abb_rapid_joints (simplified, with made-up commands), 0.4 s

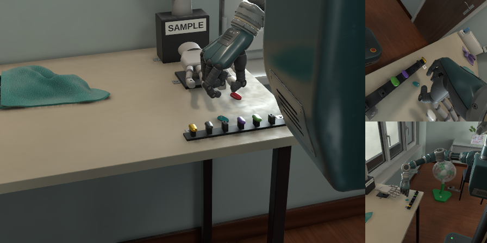R joints 82 20 -99 66 125 -64 -84, 561 45 59, 6 3 -100, -46 89 0, 18, tips 17 23 107, 18 67 108, 6 43 74, -10 40 66, -22 39 60. Torso joints 640. Base. Camera -444 301 534, 88 -15 -46, -17 -98 -2
MoveAbsJ [81.9,19.8,-98.6,66.5,124.8,-64.2,-84.3], v10, fine, tool0;
g_MoveTo 17.6;
Set_thumb [16.8,22.8,106.9];
Set_index [17.5,67.3,107.8];
Set_middle [6.2,43.4,74.4];
Set_ring [-10.1,39.8,65.9];
Set_little [-21.5,39.2,59.7];
Set_torso [640.1];
Set_base [0.0,0.0,0.0];

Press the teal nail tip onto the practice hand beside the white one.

MoveAbsJ [80.5,18.7,-98.4,64.2,124.4,-65.3,-86.4], v40, fine, tool0;
g_MoveTo 10.2;
Set_thumb [16.7,29.2,104.9];
Set_index [17.9,60.4,105.4];
Set_middle [6.3,43.6,72.8];
Set_ring [-10.1,40.8,65.9];
Set_little [-20.5,39.2,59.7];
